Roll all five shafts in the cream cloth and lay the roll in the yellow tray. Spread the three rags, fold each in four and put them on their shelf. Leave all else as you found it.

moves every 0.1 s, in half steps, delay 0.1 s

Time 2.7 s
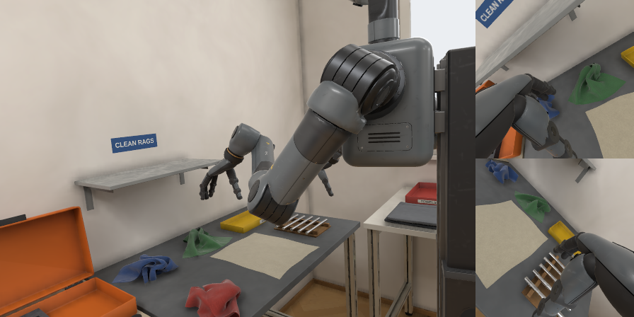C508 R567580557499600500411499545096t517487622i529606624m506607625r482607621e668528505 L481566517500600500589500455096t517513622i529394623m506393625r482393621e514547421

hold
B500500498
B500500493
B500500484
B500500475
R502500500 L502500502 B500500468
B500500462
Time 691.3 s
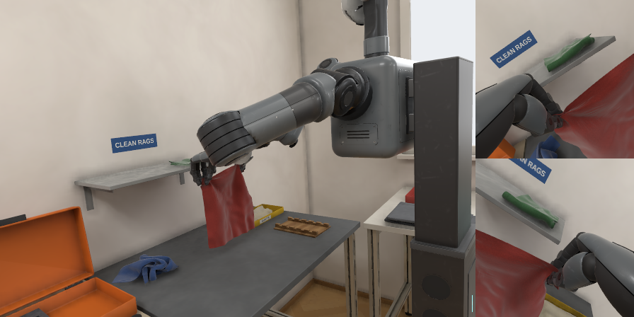C508 R497553568470595509425471560000t516541624i524551625m506553627r487548621e596465588 L465554529485595528575530440000t516460624i524449625m506452625r487452621e493512409

hold
hold
hold
hold
hold
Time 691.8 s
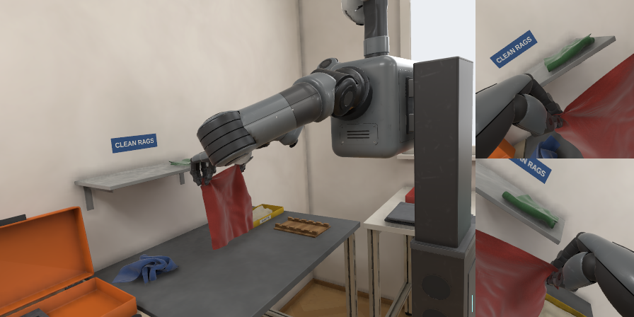C508 R497553568470595509425471560000t516541624i524551625m506553627r487548621e596465588 L465554529485595528575530440000t516460624i524449625m506452625r487452621e493512409

hold
hold
hold
hold
hold
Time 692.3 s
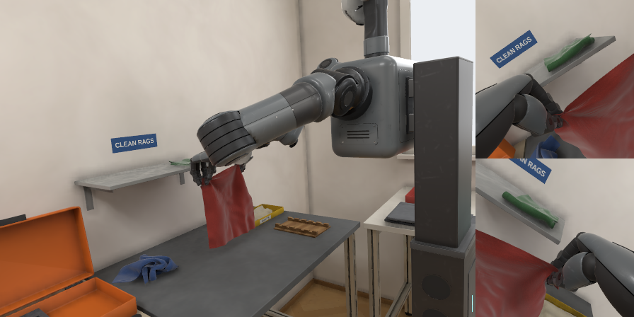C508 R497553568470595509425471560000t516541624i524551625m506553627r487548621e596465588 L465554529485595528575530440000t516460624i524449625m506452625r487452621e493512409

hold
hold
hold
hold
hold
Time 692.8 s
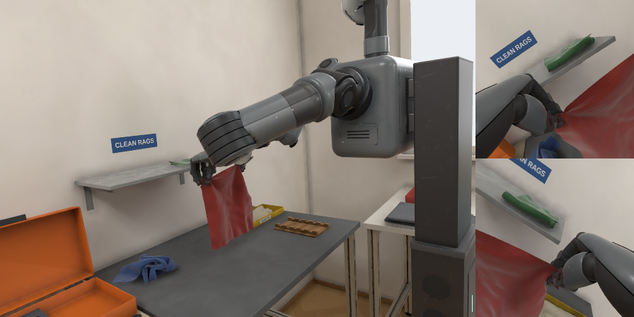C508 R497553568470595509425471560000t516541624i524551625m506553627r487548621e596465588 L465554529485595528575530440000t516460624i524449625m506452625r487452621e493512409

hold
hold
hold
hold
hold
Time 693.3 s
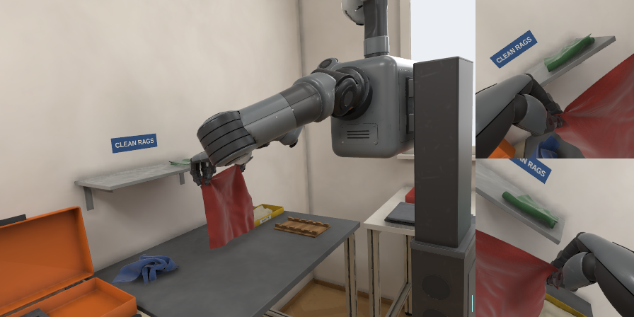C508 R497553568470595509425471560000t516541624i524551625m506553627r487548621e596465588 L465554529485595528575530440000t516460624i524449625m506452625r487452621e493512409

R508514492 L510514492
R519532485 L521530483
R529546477e492528504 L529544475
R537554472502500502500e490532504 L535552471
R539558466e496546510 L539554468
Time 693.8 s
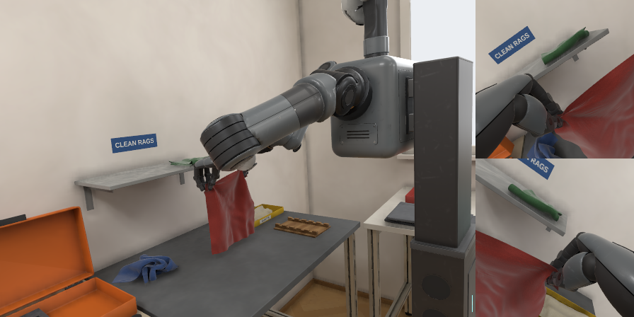C508 R502561565470595509426471560000t516541624i524551625m506553627r487548621e594471589 L470561525484595528574530440000t516460624i524449625m506452625r487452621e497515405

R541556466502500504500e503564514 L541554466502498502500
R543554466504500504500e502564510 L543554466504498504500
R543554466504500504500e502568506 L543552466504500504500
R544554464504500504500e508574506 L543550466504500504500e523510483
R546554464504498504500e506572502 L544552464504500504500e537518474
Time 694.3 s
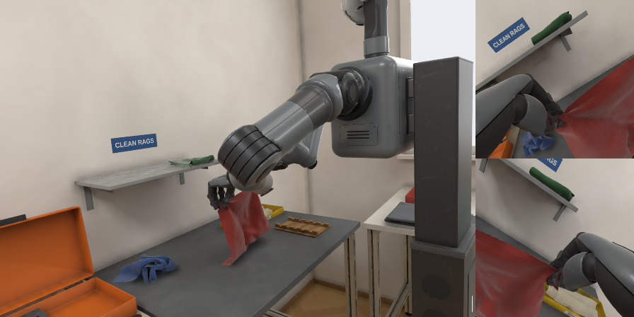C508 R513576555466593512427466559000t516541624i524551625m506553627r487548621e595489592 L481576515481593530574534442000t516460624i524449625m506452625r487452621e505521397

R543552466506498506500e512578499 L544552464504500506500
R544554464506500506500e512580495 L546552464504500506500
R546554464506500506500e518584491 L543552466506500506500
R545554466506500506500e519580487 L543552466506500506500
R543556466506500506500e517574483 L541552466506500506500
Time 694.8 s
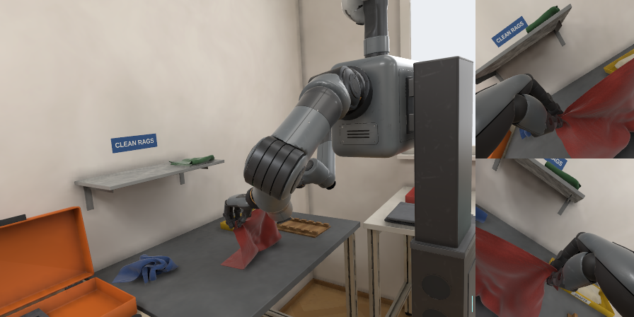C508 R525590546461591516429459557000t516541624i524551625m506553627r487548621e599511590 L493590506476591534572540443000t516461624i524449625m506452625r487452621e517527390

R544554464506500508500e521576479 L541552466506500506500
R546554464506500508500e527578475 L543552466508500508500
R546554464508500510500e537582470 L546552464508500510500
R546554464509500512500e548584462 L546552464509500512500
R546554464511500512500e554582456 L544552464511500512500
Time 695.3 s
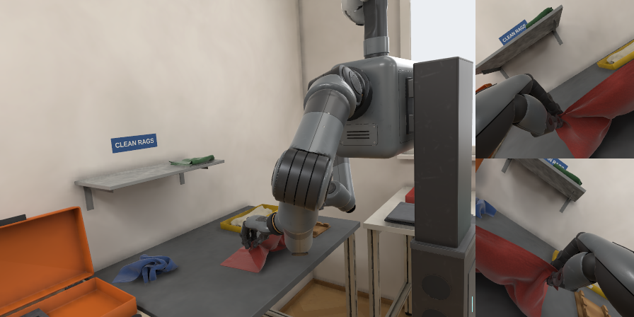C508 R537604536453586522433449554000t516541624i524551625m506553627r487548621e608533582 L505605496469586540568550446000t516461624i524449625m506452625r487452621e527532387

R546552464511498512500e554576452 L546552464511500514500
R546550464511498514500e554568448 L545548466511500514500
R537540470509500512500e546554454 L537538472509500512500
R527528479508500508500e536536463 L525526481508500508500
R512514491e521518481 L512514491504500504500
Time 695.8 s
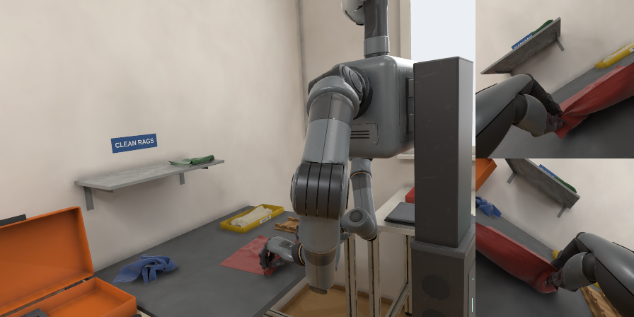C508 R548616528444577530440437548000t516541624i524551625m506553627r487548621e621549569 L516617488459577548561563452000t516461624i524449625m506452625r487452621e533538389

R504506496500500502500
hold
L500500500
hold
hold
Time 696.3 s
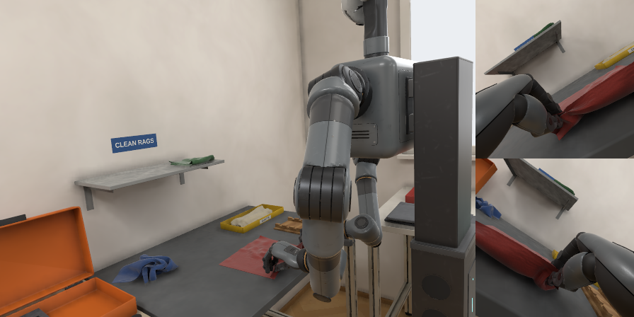C508 R549618527442576531441435548000t516541624i524551625m506553627r487548621e622550568 L517618487458576549560564453000t516461624i524449625m506452625r487452621e534538389

R502500500502500502500 L500500498502500504500
R502500500506500506500 L500502496504500506500
R504500498506500508500 L502502496506500508500
R506500498506500508500e510508488 L502500496508500508500m500509495
R506500498506500508500 L502502496508500508500
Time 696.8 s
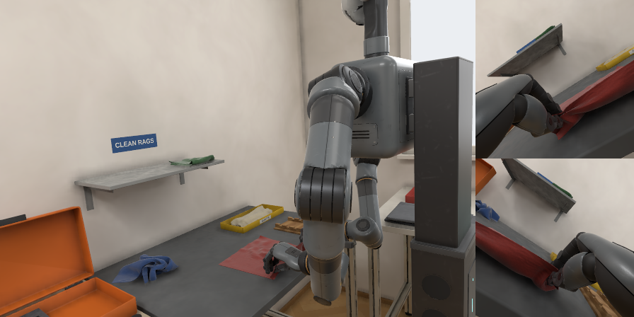C508 R549617527439572533444431546000t516541624i524551625m506553627r487548621e623551567 L517618486454572552557569455000t516461624i524449625m506452625r487452621e534539390

R506502498508500506500e515510487 L502502496506500508500
R504502498508498506500 L502502496506500508500
R504502498506500508500e517510487 L502500496506500508500
R504500498506500508500 L502502496506500508500
R506500498506500508500e515510487 L502502496506500508500
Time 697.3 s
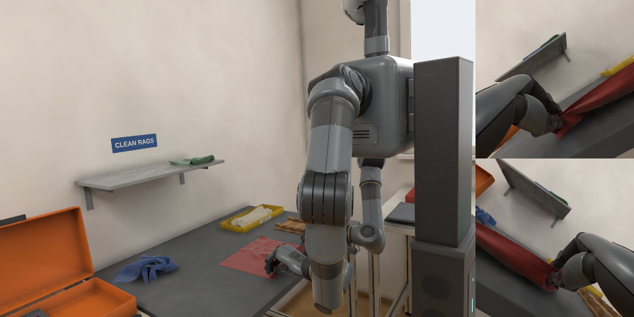C508 R550618526434565538449425541000t515541624i524550625m506553627r487548621e626554563 L518618485449565556551575459000t516461624i524449625m506452625r487452621e535542392

R504500498506500508500 L502502496506500508500
R506502498506500508500 L502502496506500506500
R504500498506500508500 L502502496506500506500
R504502500506500506500e509506488 L500502496506500508500
R504500498506498506500 L500502496506500508500
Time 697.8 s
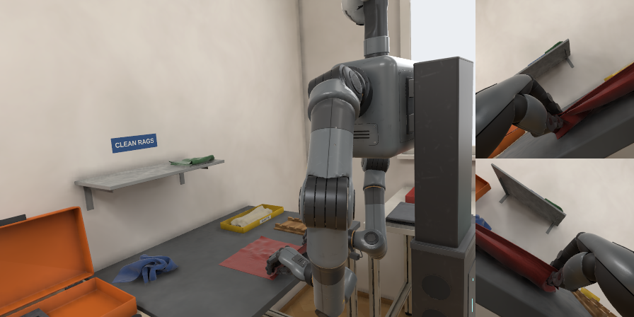C508 R551617526429557541455418536000t515541624i524550625m506553627r487548621e628556559 L518618484444557560545582464000t516461624i524449625m506452625r487452621e537544394

R506500498506500506500e512506489 L502500496506500506500
R504500500504500504500 L502500496504500504500
hold
hold
hold
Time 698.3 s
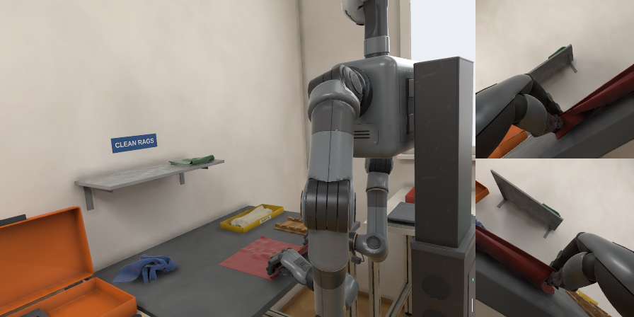C508 R552617526427554543458416534000t515541624i524550625m506553627r487548621e629557558 L519618484442554562542584466000t516461624i524449625m506452625r487452621e537545395

R500496498498500498500t505531485i499485493m500488493r500501500 L500496500498500498500t505471487i499517492m500507496r500499500
R500492498496500496500t503514493i500496497m500498496r499507500 L502492502496500496500t503486494i500505497m500497498r499493500
R500492498494500494500t502495498i501510500m500511499r499514500 L502492500494500494500t502504499i501491500m500491499r499486500
R502492498494500494500t501487499i501514500m500511499r499511500 L502492498494500494500t501512500i501487500m500486500
R504492498496500494500t502485500i501514500m500511499r499508499 L504492496496500494500t501514501i501486500m500486501r499492499
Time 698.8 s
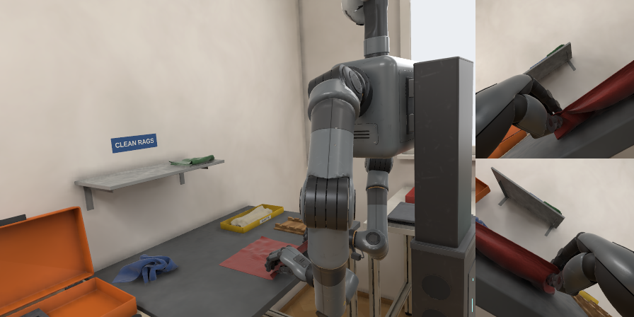C508 R552616525430558541454419537007t517537623i525558624m506561625r486559621e630556560 L519617484445558559546581463005t517464623i525441625m506443624r486441621e536543393

R506494496496500496500t500490501i501508500m500504499r499506500 L504492496496500496500t500509501i501493500m500491501r499494500
R508492494496500496500t500497501i500502501 L506492494496500496500t500503500i500499499m500497500
R512490493496500496500i500499500 L508490490496500496500
R514486491496500494500t500501500i500499500 L513484487496500494500t500499500i500501500
R518482489494500494500 L515480485494500494500
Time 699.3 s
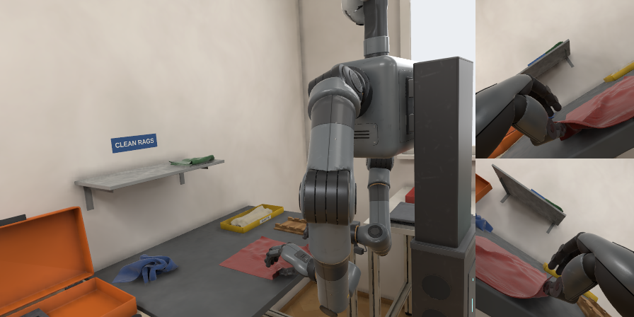C508 R555613524433563539450423539021t517528624i525565625m506565624r486565621e633555562 L521614482448563557549577460021t517472623i525435624m506435624r486435621e536539389

R518476491492500492500 L515476485492500492500
R514474491492500490500 L512474489492500490500
R508484494494500494500 L506484492
L502496498498500498500
hold
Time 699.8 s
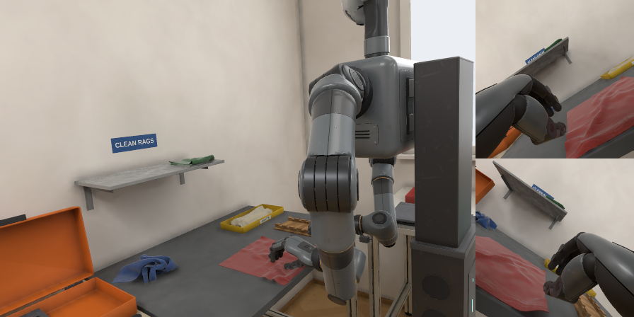C508 R558609522437569535445428544021t517528624i525565625m506565624r486565621e636553565 L524610479452569554554572456020t517471624i525435625m506435624r486435621e535533385

hold
R494500506496500494500t500497500i500503500m500503500r500503500 L494498506496500496500t500503500i500497500m500497500r500497500
R486498511495502488500t500492500i501508500m500508500r499508500 L486498511490498492500t500508500i501492500m500492500r499492500
R479496517491504484500 L481496517487498487500
R475496521489504482500 L477496521485498485500
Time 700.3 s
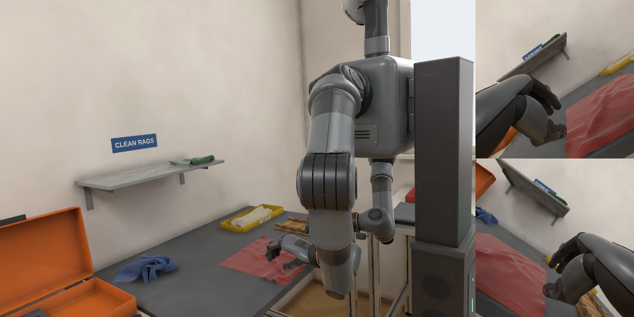C508 R556609524443576533441435547033t517522624i526572625m506572624r485572621e636551567 L521610481455575548559565452033t517478624i526429625m506428624r485428621e534531384

R473496523489504480500e493484522 L475496523483498483500
R473496523487504477500e491484522 L475496523481498483500
R475496523487502477500e493484520 L477496523481498483500
R475496521489502480500e493486518 L475494523481498483500
R473496521489502480500 L475494523483498483500
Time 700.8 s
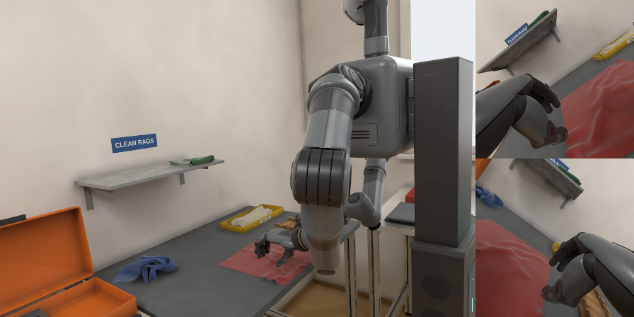C508 R549608529461589524431454555036t517520624i526573625m506573624r485573621e634547573 L515609487468589533569545444036t517479623i526427625m506427624r485427621e532529384

R473496523489504478500 L475496525483498485500
R473498523487504477500 L475498525481498485500
R473498521487502477500 L475496525481498483500
R473500523489500480500 L475500523481498483500
R471506525487500479500e477486515 L473506523483498483500
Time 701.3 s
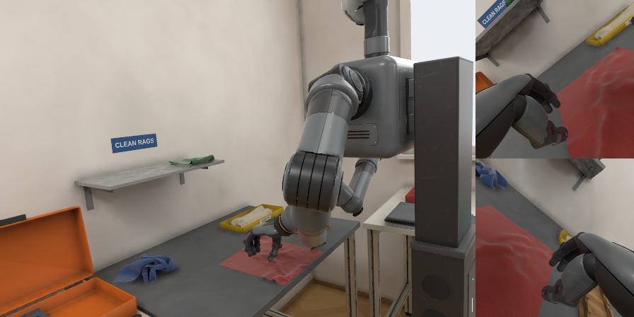C508 R542608535481597514424476560036t517520624i526573625m506573624r485573621e631544576 L508609493482597516576524439036t517479623i526427625m506427624r485427621e527532388

R469512527485502479500e473486515 L473516525483500483500
R469520527485502479500e474488509 L471524527483500481500
R471532525487500481500e476492505 L471534525485500481500
R475540523487500485500e476498501 L477542521487500483500
R485540513492500492500 L488540511
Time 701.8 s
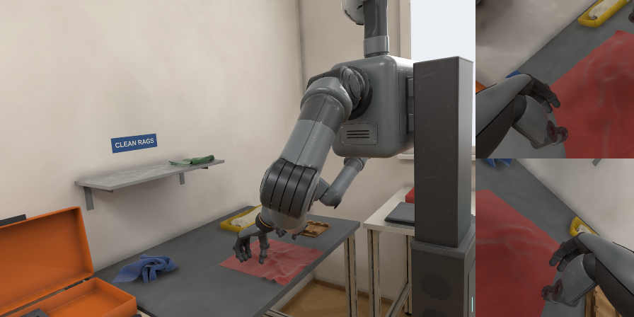C508 R534617542500600500422500563036t517520624i526573625m506573624r485573621e624542578 L501618499500600501578501437036t517479623i526427625m506427624r485427621e519537398

R496534504 L496532504498500498500
R502518500 L502518500
L502506498
hold
hold
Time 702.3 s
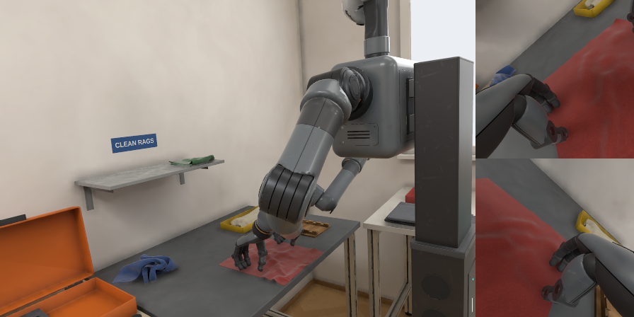C508 R534620542500600500422500562036t517520624i526573625m506573624r485573621e623543577 L501621499500600500578500437036t517479623i526427625m506427624r485427621e519540400

R500502500
R502508498 L500506498
R502514498 L502514498
R502514500 L502514500
R502514500 L502510500
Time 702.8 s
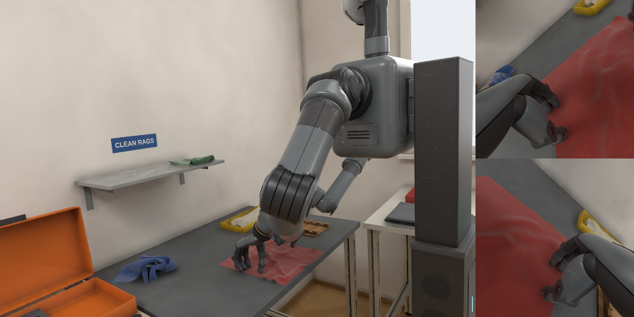C508 R534622542500600500422500562037t516520623i526573625m506573624r485573621e623543576 L501623499499600501578501437036t517479623i526427625m506427624r485427621e520540400

hold
R502512502 L500510500
R502510502 Lt500501500m500500501
hold
Rt501500500
Rm500499501 Lm500499501
Li500499500
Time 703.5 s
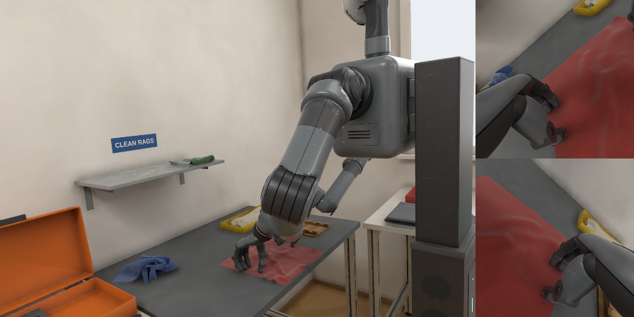C508 R534622542500600500422499562036t516520623i526573624m506572625r485573621e623544576 L501623499499600501578501437035t516479624i526427625m506428624r485427621e520540400

Lt501500501
Rt502501501
L500508498i500499500m500498501
R500508500
Rm500501500 Lt501501500
R500510500t501504500i500498500m500497500r500497500 Lt501496500i500502500m500502501r500503500
Rt500506500i500496500m500495500r500495500 Lt500494500i500504500m500505500r500505500
Ri500495500m500495500r500495500 Li500504500r500505500
R500508502t500507500i500496500m500495500r500495500 L500508500t500494500i500504500m500505500r500505500
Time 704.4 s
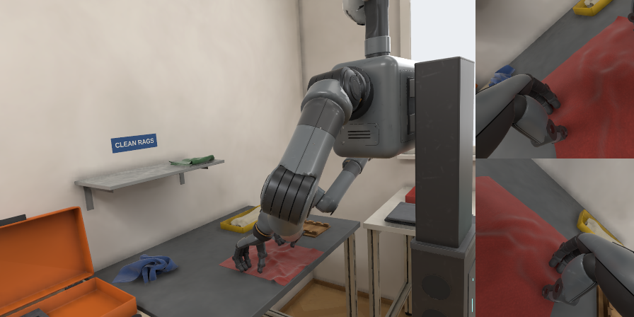C508 R535622541500600500422500562029t516523624i526569625m506568625r485569621e623544576 L501623499500600501578501437029t516476624i526430625m506431624r485431621e520540400

Rt501507499i500496500m500495500r500495500 Lt500494499i500504500m500505500r500505500
Rt501506499i500496500m500495500r500495500 L498508500t501494499i500504500m500505500r500505500
Rt501506500i500495500m500495500r500495500 Lt501494499i500505500m500505500r500505500
Ri500495500m500495500r500495500 Li500504500m500504500r500505500
R502510502t500504500i500495500m500495500r500495500 L500508498t500497500i500505500m500504500r500505500
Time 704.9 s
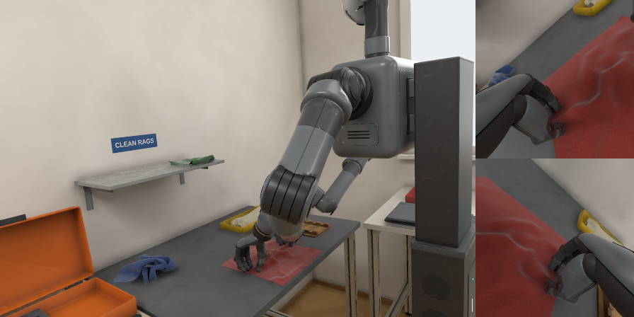C508 R534622542500600500422500562015t516530624i525563625m506560625r486561621e623544576 L501623499500600501578501437015t517469623i525436625m506439624r486439621e520540400

R502510502t500506500i500495500m500495500r500495500 Lt500497500i500504500m500504500r500505500
Rt501506500i500495500m500495500r500494500 Lt500497500i500504500m500504500r500505500
Rt501506500i500495500m500495500r501494500 Lt500496500i500505500m500504500r500506500
Rt501507500i500495500m500494500r501494500 L498510500t500496500m500504500r501506500
Rt500502500i499494500m500494500r501494500 Lt500495500i500505500m500504500r501506500
